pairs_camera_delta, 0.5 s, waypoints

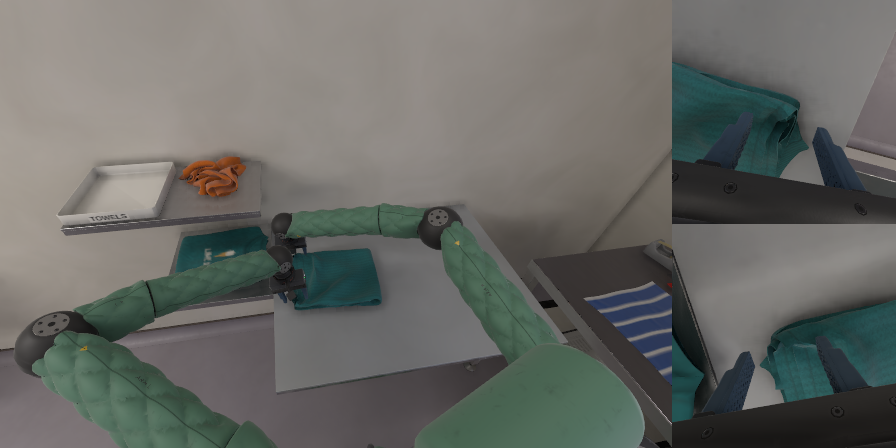R -160 113 1219, 7 51 85, 99 -16 1, 65. L -140 252 1067, 16 70 70, -98 20 2, 64. Base. Camera 966, 2 -74 -67

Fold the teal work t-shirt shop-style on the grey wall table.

R: position x=+0 y=+25 z=+25 rotation rx=+2.5 ry=+1.7 rz=-2.0 grip=+1 | L: position x=+0 y=+28 z=+26 rotation rx=+1.7 ry=-0.3 rz=+0.0 grip=+1 | base forward=+0 left=+0 turn_left=+0.0
